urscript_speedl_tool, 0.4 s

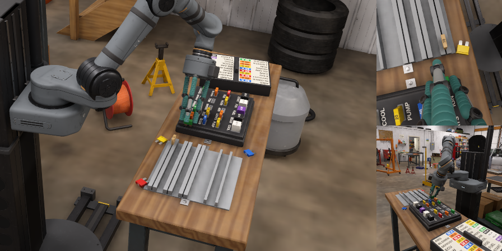R 93 857 1329, -12 87 -49, -94 -25 -21, 35. Base. Camera 927, 6 55 83, 99 -11 0

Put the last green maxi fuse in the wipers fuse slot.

speedl(in_tool([0.003, -0.009, -0.074, 0.10, -0.03, -0.22]), a=5)
rq_move(204)
set_base([0.000, 0.000, 0.000])
